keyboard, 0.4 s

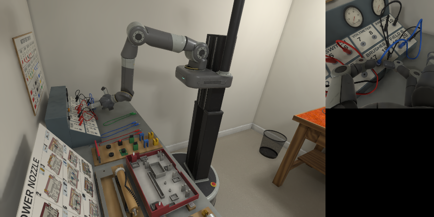R -467 534 1089, -90 42 4, 17 28 95, 16, tips 0 -21 158, 30 124 157, 0 19 160, -30 125 156. Base. Camera 609, 3 43 90, 100 -6 0

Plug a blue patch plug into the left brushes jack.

> r4 w1 k1 q4 l14
